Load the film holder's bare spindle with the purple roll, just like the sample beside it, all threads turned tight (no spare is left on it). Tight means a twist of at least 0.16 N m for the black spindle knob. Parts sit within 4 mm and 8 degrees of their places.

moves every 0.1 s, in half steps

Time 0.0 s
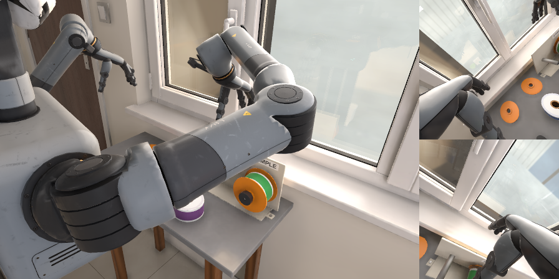C530 R523594460500600500576499565096t517487622i529606624m506607625r482607621e533551359 L424587500500600501425501434096t517513622i529394623m506393625r482393621e351604453

hold
R500496500 L500496500
R500486500e500486500 L500486500e500486500
R500472500e500472500 L500472500e499472499
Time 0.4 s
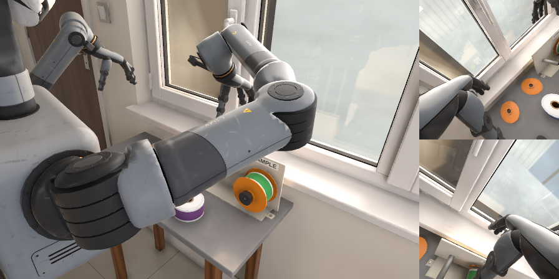C530 R523592461500600500576500565096t517487622i529606624m506607625r482607621e533550359 L424585500500600501425501434096t517513622i529394623m506393625r482393621e351603453

R499460499e500462500 L500460497e500462500
R499452499e500456500 L500450497e501456504
R500448500e500454500 L500448500e503452506
R500454500e500456500 L500456500e501456501
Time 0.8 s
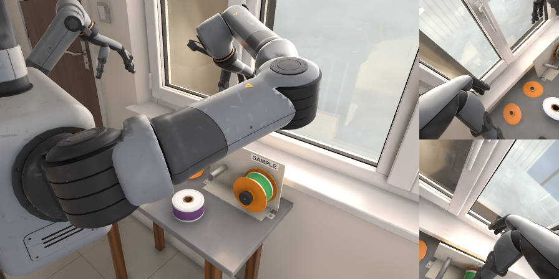C530 R523581460500600501576499565096t517487622i529606624m506607625r482607621e532540359 L424574500500600501425501434096t517513622i529394623m506393625r482393621e352593454

R500458500e500458500 L500458500e500458500
R500458500e500458500 L500458500e500458500
R500458500e500458500 L500458500e499458499
R499458499e500458500 L500458500e499458499
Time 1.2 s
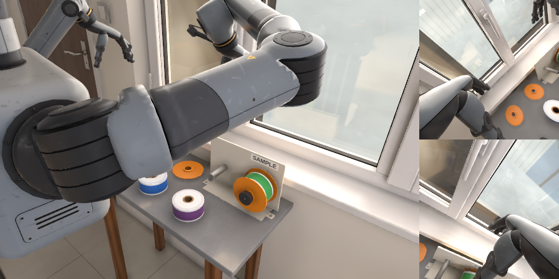C530 R523571461500600500576499565096t517487622i529606624m506607625r482607621e532531359 L424565500500600501425501434096t517513622i529394623m506393625r482393621e352583454

R501458499e500458500 L500458500e500458500
R501460499e500458500 L500460500e500460500
R500460500e500460500 L500460500e500460500
R500460500e500460500 L500460500e499460499
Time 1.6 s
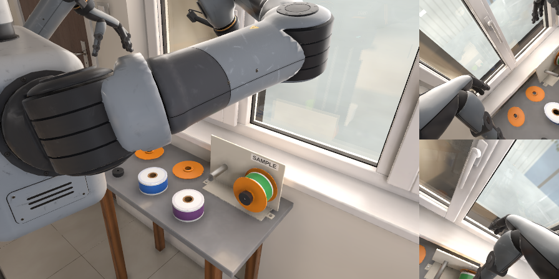C530 R523562460500600500576499565096t517487622i529606624m506607625r482607621e532522359 L424556500500600501425501434096t517513622i529394623m506393625r482393621e352574454

R500466500e500462500 L499466499e499464496
R499478499e501472499 L499478499e497474492
hold
R500500500
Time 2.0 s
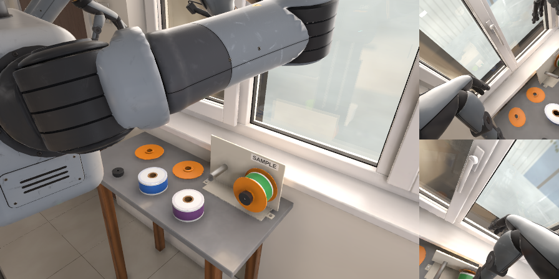C530 R523559460500600500576500565096t517487622i529606623m506607625r482607621e533516359 L423552500501600501425501434096t517513622i529394623m506393625r482393621e351569453

hold
hold
hold
hold
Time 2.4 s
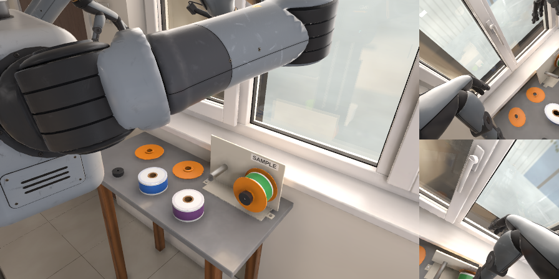C530 R523559460500600500576500565096t517487622i529606623m506607625r482607621e533516359 L424552500500600501425501434096t517513622i529394623m506393625r482393621e351569453

Rt500496499i501505498m500502499r500501500
Rt500488494i501513493m500509495r499506497
Rt500481489i502517489m500513491r499514492
Rt500481487i502517488m500520486r498516489
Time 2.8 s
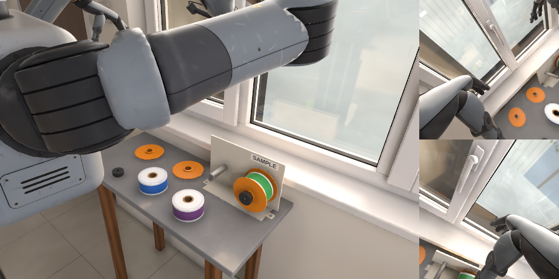C530 R523559460500600500576499565096t517473614i531619617m506617618r481616616e533516359 L424552500500600501425501434096t517513622i529394623m506393625r482393621e351569453

Rt500487490i502513488r498516487
Rt500493494m500511492
Rm500504496r499507494
hold
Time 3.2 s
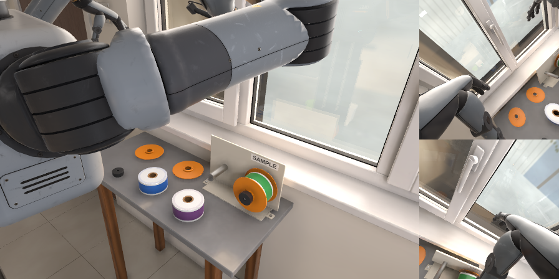C530 R523559460500600500576499565096t517463607i532630607m506631608r480630605e533516359 L424552500500600501425501434096t517513622i529394623m506393625r482393621e351569453

hold
R499502501
R494508506501498504500
R487516510503494508500e501506499
R482526513506492511500e503506497
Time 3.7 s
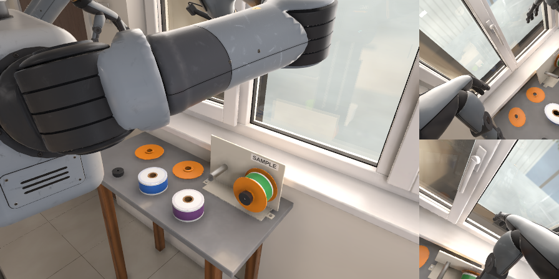C530 R522561462497600501574501567096t517464607i532630607m506631607r480631604e533517359 L424552500500600501425501434096t517513622i529394623m506393625r482393621e351569453

R478534517507490515500e503512500
R468540521509488520500e503518500
R462544524510488524500e503522500
R458546526514488528500e504524499
